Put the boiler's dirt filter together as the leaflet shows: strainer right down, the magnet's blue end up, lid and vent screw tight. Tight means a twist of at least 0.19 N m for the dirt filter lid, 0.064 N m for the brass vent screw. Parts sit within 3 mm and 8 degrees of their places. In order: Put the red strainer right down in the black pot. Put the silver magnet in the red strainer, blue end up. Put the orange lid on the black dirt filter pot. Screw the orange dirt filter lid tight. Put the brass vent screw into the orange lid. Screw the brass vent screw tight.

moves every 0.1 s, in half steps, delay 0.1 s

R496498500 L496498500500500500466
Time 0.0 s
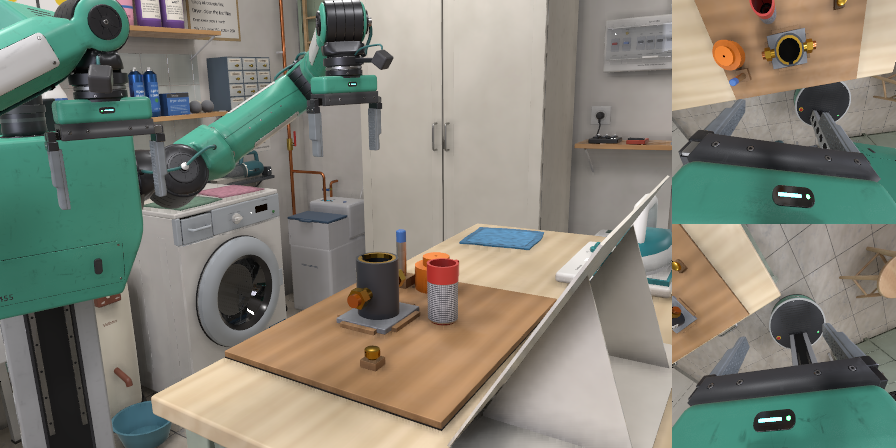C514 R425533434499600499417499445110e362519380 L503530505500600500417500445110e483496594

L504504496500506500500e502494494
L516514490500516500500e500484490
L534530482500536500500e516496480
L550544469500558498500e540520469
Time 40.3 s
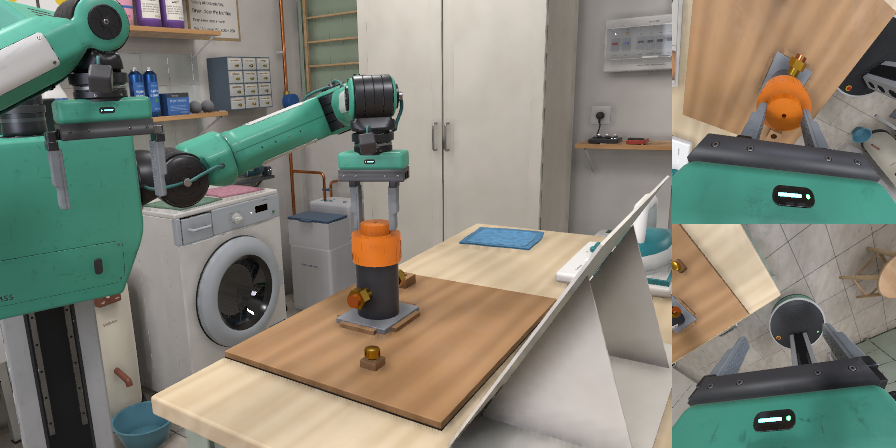C514 R425533434499600499417499445110e362519380 L513561489500600500408500540050e500512581

L496500502500596500500
L496500502500594500500
L496500502500594500500
L496500502500594500500
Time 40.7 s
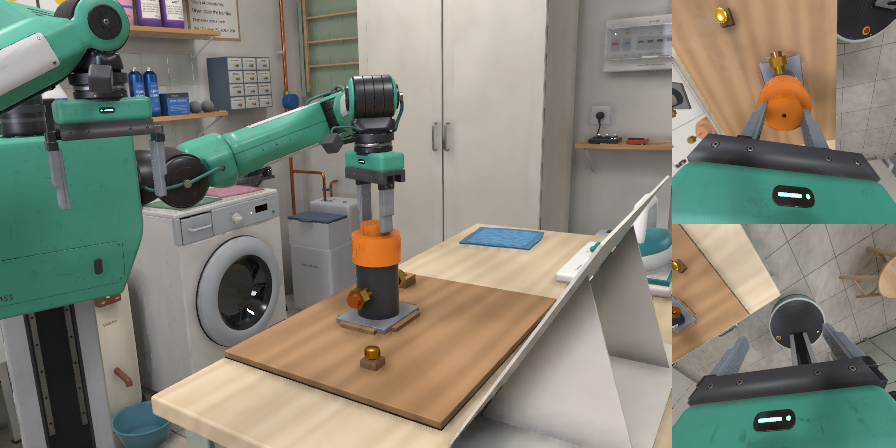C514 R425533434499600499417499445110e362519380 L513561489500600500455500589050e501515581

L496500502500594500500
L496500502500596500500
L496500502500594500500
L496498502500594500500
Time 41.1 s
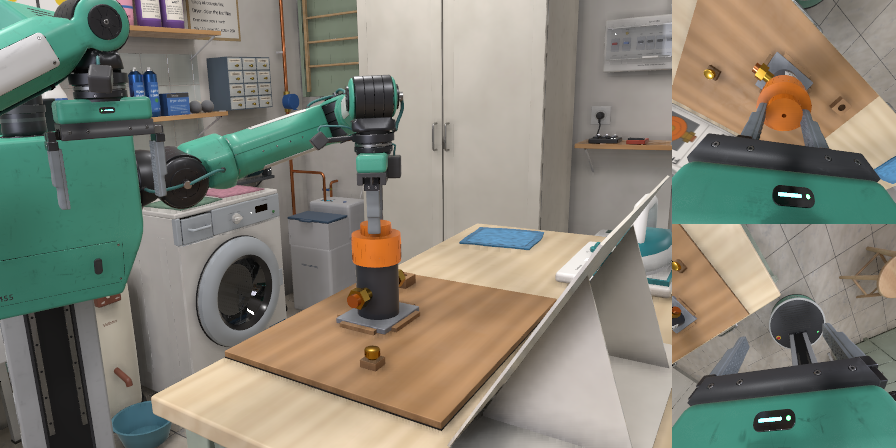C514 R425533434499600499417499445110e362519380 L513561489500600500531500595050e501518581

L496498502500582500500
L496498502500548500500
hold
hold
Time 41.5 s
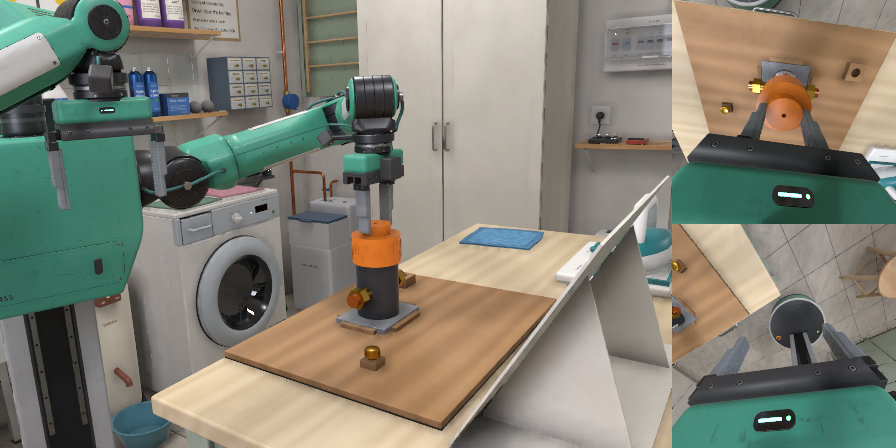C514 R425533434499600499417499445110e362519380 L514561489500600500564500576050e502518581

L496498502500466500514
L496500502500430500513
L496500502500402498500
L498498500500386500500
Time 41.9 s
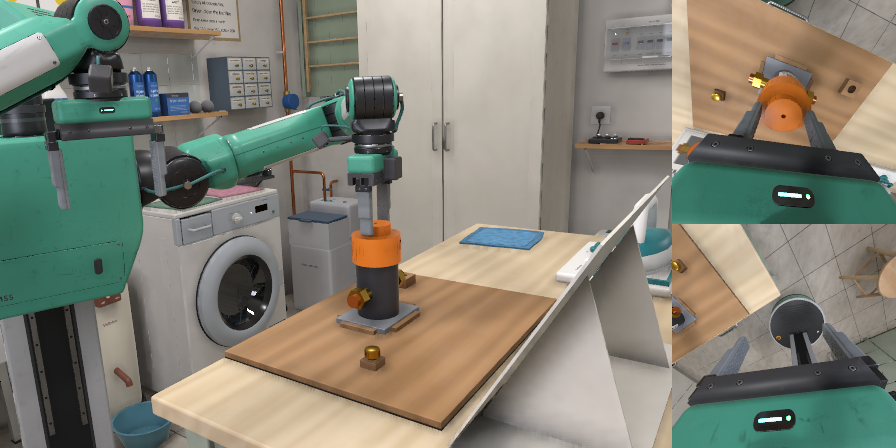C514 R425533434499600499417499445110e362519380 L513561490500600500537500593063e501518581

L498496500500378500500e498484496
L498496500500376500500
L496498502500378500500
L496498502500378500500
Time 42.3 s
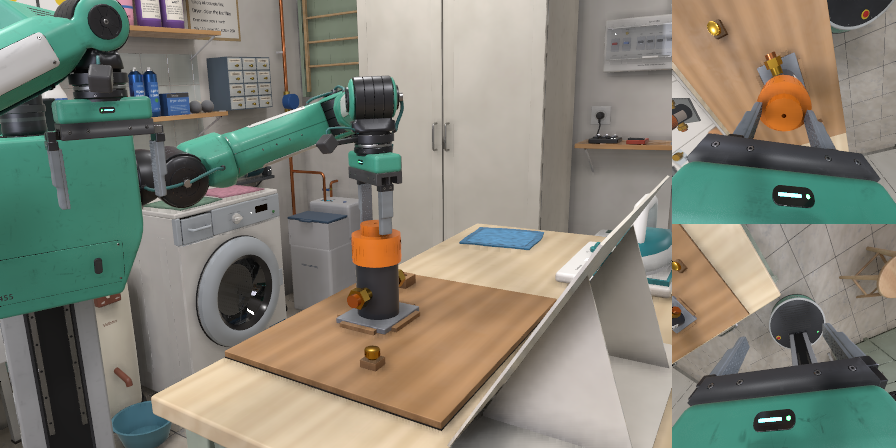C514 R425533434499600499417499445110e362519380 L514561489500600500451500587063e501515581

L496498502500376500500
L496496500500376500500
L498496500500376500500
L498496502500378500500
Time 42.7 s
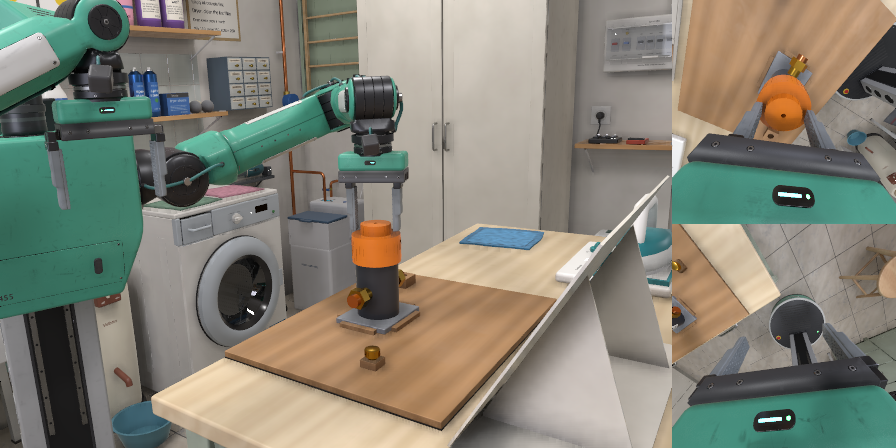C514 R425533434499600499417499445110e362519380 L513561489500600500401500517063e499511581

L496498502500376500500
L496498500500378500500e490468494
L498498500500378500500
L498498500500376500500
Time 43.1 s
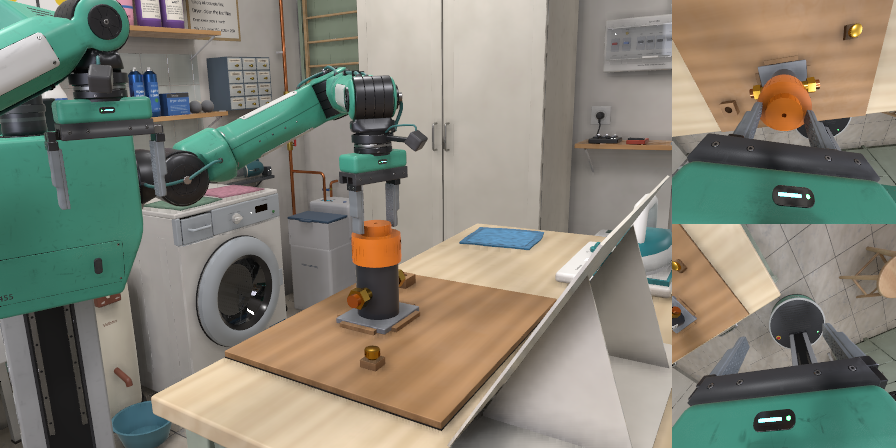C514 R425533434499600499417499445110e362519380 L513561489500600500425500433063e497504581

L496498502500376500500
L496496502500378500500
L496496502500378498500
L498496500500378498500
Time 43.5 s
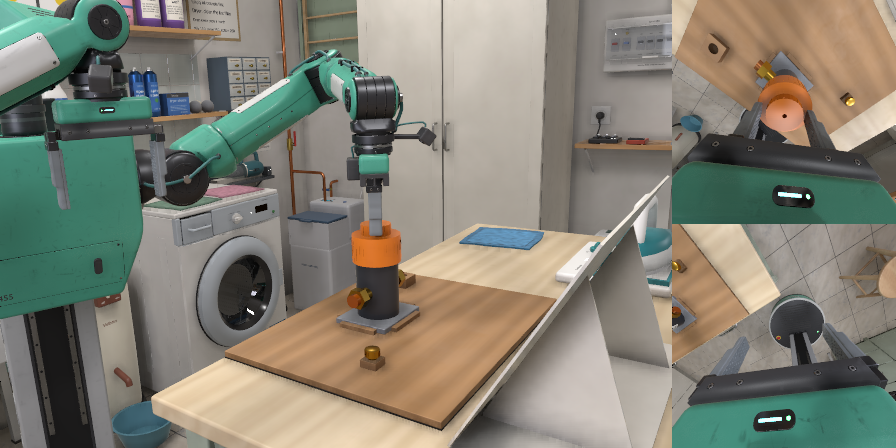C514 R425533434499600499417499445110e362519380 L513561490500600501506501400063e493495580

L498498500498378500500
L498498500498382500500e472442474
L496498500500400500500
L496496500500428498477
